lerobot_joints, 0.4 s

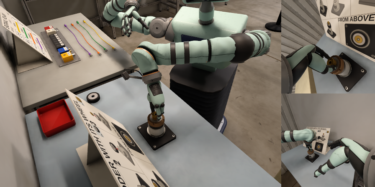R joints 41 92 36 141 -107 85 -103, 392 -186 270, 24 75 -62, 97 -22 10, 81, tips 13 -10 103, 18 89 104, 3 90 105. L joints 128 28 -93 67 130 -129 164, 629 36 104, 0 0 -100, -54 -84 0, 13, tips 14 -21 105, 14 -57 106, 6 -37 53. Torso joints 118. Base. Camera 1042 286 619, -61 -45 -65, -55 83 -6
{"right_j1.pos": 40.9, "right_j2.pos": 92.1, "right_j3.pos": 36.1, "right_j4.pos": 141.3, "right_j5.pos": -107.2, "right_j6.pos": 85.4, "right_j7.pos": -102.9, "right_grip.pos": 100, "right_thumb_x.pos": 12.6, "right_thumb_y.pos": -10.3, "right_thumb_z.pos": 103.3, "right_index_x.pos": 17.8, "right_index_y.pos": 89.0, "right_index_z.pos": 104.3, "right_middle_x.pos": 3.4, "right_middle_y.pos": 89.6, "right_middle_z.pos": 105.3, "left_j1.pos": 128.4, "left_j2.pos": 28.4, "left_j3.pos": -92.6, "left_j4.pos": 67.2, "left_j5.pos": 130.3, "left_j6.pos": -129.2, "left_j7.pos": 164.0, "left_grip.pos": 16, "left_thumb_x.pos": 14.4, "left_thumb_y.pos": -21.1, "left_thumb_z.pos": 104.6, "left_index_x.pos": 13.6, "left_index_y.pos": -56.5, "left_index_z.pos": 105.5, "left_middle_x.pos": 5.7, "left_middle_y.pos": -37.4, "left_middle_z.pos": 52.7, "t1.pos": 117.9, "forward.pos": 0.0, "left.pos": 0.0, "turn_left.pos": 0.0}

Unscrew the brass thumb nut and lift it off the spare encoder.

{"right_j1.pos": 40.9, "right_j2.pos": 92.2, "right_j3.pos": 36.0, "right_j4.pos": 141.3, "right_j5.pos": -107.2, "right_j6.pos": 85.4, "right_j7.pos": -102.8, "right_grip.pos": 100, "right_thumb_x.pos": 12.6, "right_thumb_y.pos": -10.3, "right_thumb_z.pos": 103.3, "right_index_x.pos": 17.8, "right_index_y.pos": 89.0, "right_index_z.pos": 104.3, "right_middle_x.pos": 3.4, "right_middle_y.pos": 89.6, "right_middle_z.pos": 105.3, "left_j1.pos": 126.6, "left_j2.pos": 31.2, "left_j3.pos": -89.3, "left_j4.pos": 72.0, "left_j5.pos": 124.4, "left_j6.pos": -126.6, "left_j7.pos": 157.9, "left_grip.pos": 18, "left_thumb_x.pos": 14.4, "left_thumb_y.pos": -20.0, "left_thumb_z.pos": 104.5, "left_index_x.pos": 13.6, "left_index_y.pos": -58.0, "left_index_z.pos": 105.6, "left_middle_x.pos": 5.7, "left_middle_y.pos": -37.5, "left_middle_z.pos": 52.7, "t1.pos": 118.0, "forward.pos": 0.0, "left.pos": 0.0, "turn_left.pos": 0.0}
